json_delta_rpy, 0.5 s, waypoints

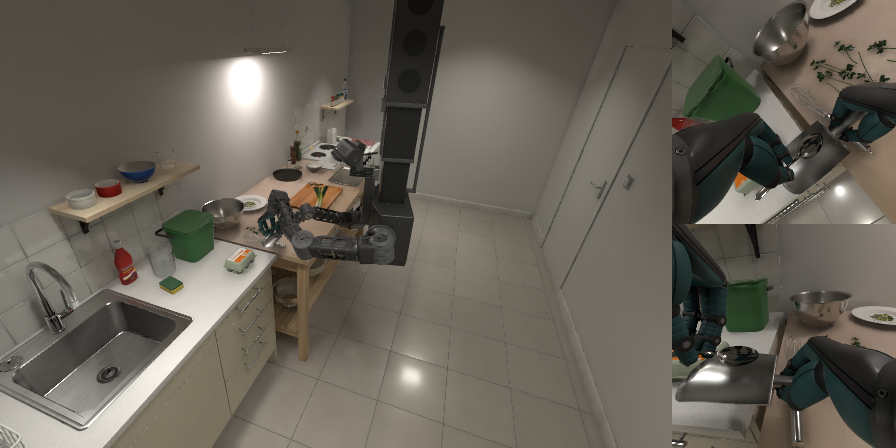R 579 -188 66, 29 55 -78, 91 -42 4, 0, tips 16 46 121, 22 53 126, 6 45 123, -11 53 119. L 593 -98 147, -19 22 -96, -93 27 25, 2, tips 15 -37 125, 21 -54 126, 4 -54 125, -13 -49 121. Base. Camera 163 1379 1088, 5 -86 -50, -100 -8 4

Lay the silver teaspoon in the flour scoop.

{"right": {"position": {"x": -0.1, "y": 0.3, "z": 0.5}, "rotation": {"roll": 0.1, "pitch": 0.0, "yaw": 0.0}, "thumb": {"thumb_x": -5.0, "thumb_y": 27.8, "thumb_z": -16.2}, "index": {"index_x": -2.3, "index_y": -22.3, "index_z": -11.4}, "middle": {"middle_x": -1.2, "middle_y": -7.1, "middle_z": -4.4}, "ring": {"ring_x": 0.0, "ring_y": -0.1, "ring_z": 0.0}}, "left": {"position": {"x": -0.6, "y": -2.7, "z": -33.4}, "grip": 0.00, "thumb": {"thumb_x": 0.1, "thumb_y": -5.3, "thumb_z": -1.4}, "index": {"index_x": -0.3, "index_y": 3.0, "index_z": -1.0}, "middle": {"middle_x": 0.1, "middle_y": 1.5, "middle_z": -0.6}, "ring": {"ring_x": 0.0, "ring_y": -0.1, "ring_z": 0.4}}, "base": {"forward": 0.0, "left": 0.1, "turn_left": 0.0}}
